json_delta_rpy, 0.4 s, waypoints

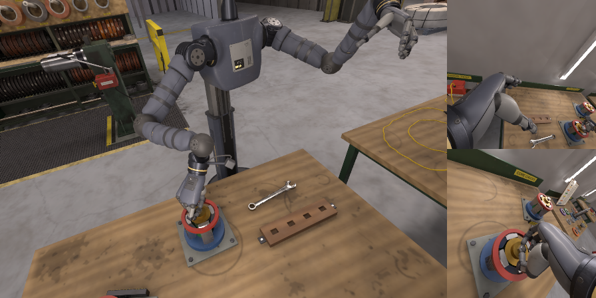R 473 -513 133, 0 0 -100, 44 -90 0, 8, tips 12 31 107, 18 62 109, 6 45 62, -10 43 56, -22 42 51. L 617 96 515, -4 -80 -59, -100 7 -2, 96, tips 15 12 123, 21 -106 124, 4 -106 125, -13 -107 122, -28 -104 102. Camera 886 -656 722, -65 42 -63, 61 79 -10

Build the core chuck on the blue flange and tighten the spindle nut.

{"right": {"position": {"x": -1.7, "y": 0.1, "z": 0.5}, "rotation": {"roll": 0.0, "pitch": 0.1, "yaw": -0.3}, "grip": 0.17, "thumb": {"thumb_x": 1.0, "thumb_y": -5.0, "thumb_z": -0.7}, "index": {"index_x": -1.0, "index_y": 8.1, "index_z": -0.9}, "middle": {"middle_x": 0.0, "middle_y": -1.0, "middle_z": 4.0}, "ring": {"ring_x": 0.0, "ring_y": -2.0, "ring_z": 4.0}, "little": {"little_x": 1.0, "little_y": -2.0, "little_z": 2.0}}, "left": {"position": {"x": -1.1, "y": 0.2, "z": 0.5}, "rotation": {"roll": 0.0, "pitch": -0.1, "yaw": 0.0}}}
